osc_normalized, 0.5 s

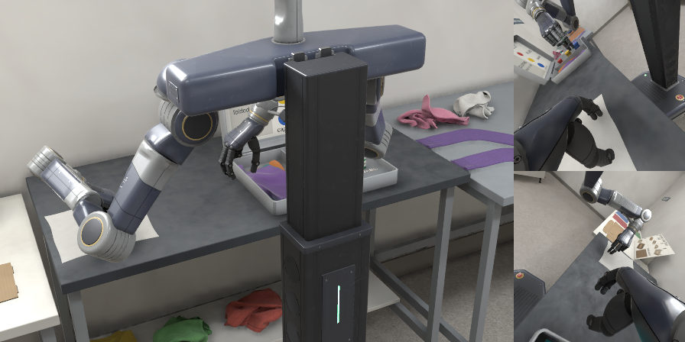R 299 1 133, 0 0 -100, 2 100 0, 46, tips 15 16 124, 24 77 126, 6 78 126, -10 40 66, -21 39 60. L 331 363 40, -1 0 -100, 2 100 0, 63, tips 15 -8 124, 23 -85 125, 7 -86 125, -10 -40 66, -22 -39 60. Base. Camera -1145 629 924, 81 -38 -45, -44 -90 -3

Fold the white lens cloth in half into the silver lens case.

[0.011, 0.479, -0.057, 0.004, 0.006, 0.003, -0.13, 0.005, -0.018, 0.000, 0.000, 0.029, 0.000, 0.000, 0.023, 0.000, 0.000, 0.000, 0.000, 0.000, 0.000, 0.000, 0.252, 0.000, 0.068, 0.000, 0.000, 0.000, -0.36, -0.002, 0.007, 0.000, 0.001, -0.015, 0.000, -0.006, -0.006, 0.001, 0.000, 0.000, 0.000, 0.000, 0.000, 0.000, 0.000, 0.000, 0.000]
